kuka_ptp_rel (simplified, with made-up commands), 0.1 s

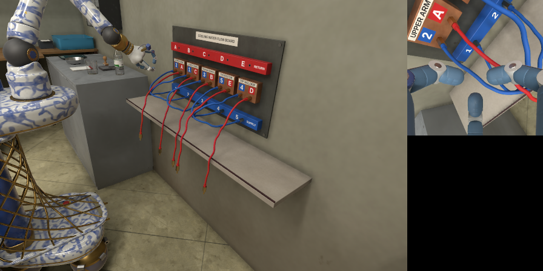R joints -40 28 -57 130 -51 -34 -130, 596 -46 1044, 79 3 -61, -60 -11 -79, 29, tips 0 -22 133, 20 11 133, -19 11 133. Torso joints 575. Base. Camera 11 -1205 1314, 56 69 -46, 79 -61 4

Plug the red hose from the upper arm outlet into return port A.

PTP_REL {A1 0.00, A2 -0.09, A3 -0.06, A4 0.09, A5 -0.02, A6 -0.05, A7 -0.06}
SET_base({forward -1.3, left 5.8, turn_left -0.01})
